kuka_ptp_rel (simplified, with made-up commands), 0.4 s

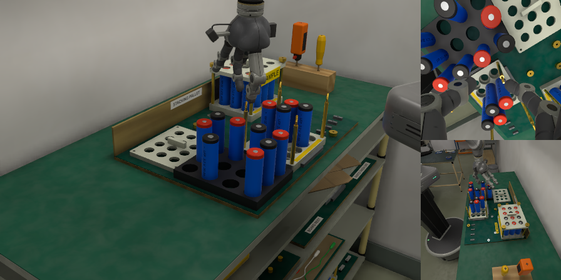R joints -57 30 -35 113 10 50 6, 505 227 211, 3 -1 -100, 98 -18 4, 44, tips 0 -35 176, 30 122 160, 0 33 178, -30 123 159. Torso joints 838. Base. Camera -393 843 623, 77 -45 -45, -50 -87 2

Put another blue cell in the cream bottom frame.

PTP_REL {A1 4.43, A2 5.18, A3 11.47, A4 -9.75, A5 -4.57, A6 1.56, A7 -21.55}
SET_ring({ring_x 0.0, ring_y 0.3, ring_z -1.0})
